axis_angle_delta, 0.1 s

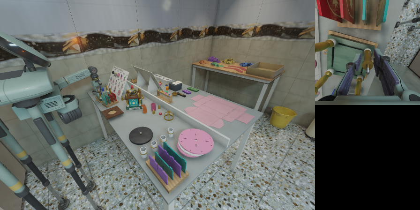R 519 423 93, 0 -1 -100, -97 -26 0, 34. Base. Camera 265 -942 663, 51 70 -51, 79 -61 -4

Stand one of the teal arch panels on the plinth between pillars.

position: 0.0 0.0 1.1
base: 0.0 0.0 0.0
